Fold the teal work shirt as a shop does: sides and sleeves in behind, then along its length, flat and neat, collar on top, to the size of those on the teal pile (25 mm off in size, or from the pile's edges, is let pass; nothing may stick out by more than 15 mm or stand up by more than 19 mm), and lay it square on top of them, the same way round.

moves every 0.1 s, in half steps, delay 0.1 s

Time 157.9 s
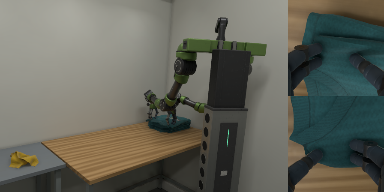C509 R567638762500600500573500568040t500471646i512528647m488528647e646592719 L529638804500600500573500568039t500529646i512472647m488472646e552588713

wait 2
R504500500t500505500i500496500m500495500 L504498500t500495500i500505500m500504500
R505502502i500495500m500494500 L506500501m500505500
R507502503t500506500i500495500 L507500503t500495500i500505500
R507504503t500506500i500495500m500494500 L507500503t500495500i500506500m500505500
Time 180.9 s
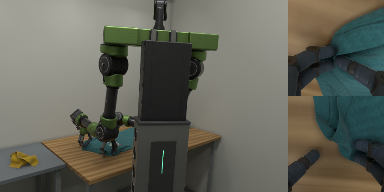C509 R451655616497600496566505575049t500467645i512533646m488533647e544599598 L406655648500600500560500580005t500511641i512488644m488489643e455603571

R495500491m500498500 L496498489t500504503
Rm500498500 Lt500503502i500498502m500498502
R498500495m500498500
Lt500502501
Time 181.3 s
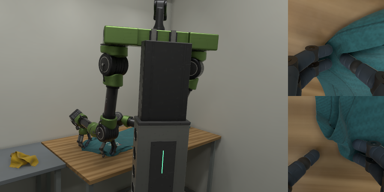C509 R450655615497600496566505575048t500467645i512532646m488532647e544599598 L405655647500600500560500580011t500515644i512486646m488487646e455603571

hold
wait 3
R501492498t500499500i500500501m500501500 L501498498m500499501
R503486499 L501496498t500505501i500495501m500494501
R503476499 L501492498t500513501i500487501m500486501
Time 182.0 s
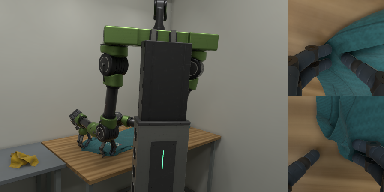C509 R450654615497600496566505575048t500467645i512532647m488532647e544599598 L405655647500600500560500580012t500516645i512486646m488487646e455603571

R503468499i500501500m500501500 L503490499t500517501i500483501m500481501
R504460500 L503486499t500514500i500485500m500483500
R505452502i500501499 L503482499m500490500
R506448505500504500500 L503480499
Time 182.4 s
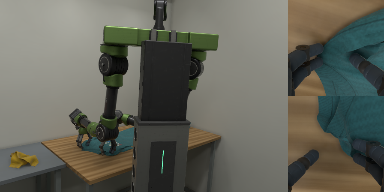C509 R450650615496600496566505575049t500466645i512533647m488533647e544599598 L405654647500600500560500580046t500532646i512469647m488469647e455603571

R511444509500508500500 L503476499m500499500
R520440518500514500500 L503474499
R531438529500518500500 L501472498
R545434547500524500500 L501470498
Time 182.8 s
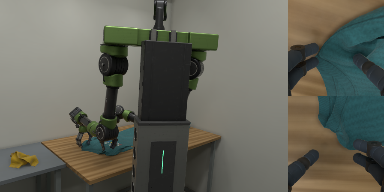C509 R452641617496600496570505571050t500466645i512533646m488533647e545600598 L405651647500600500560500580050t500534645i512467647m488467647e455603571

R556436561500526500500 L501468498500498500500
R565440574500530500500 L502464501500494500500
R573450581501532498500 L503458503500490500500
R576462585501536498500 L504456506500486500500
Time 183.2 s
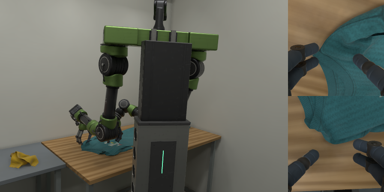C509 R460632626495600497579506561050t500466645i512533646m488533647e550601599 L405646647500600500558500581050t500534645i512467647m488467647e454603571

R576470585501538498500 L503454508500486500500
R576476585502542496500 L502456510500484500500
R577482586502542496500 L503458512500484500500
R578484588502544496500 L505462513500484500500
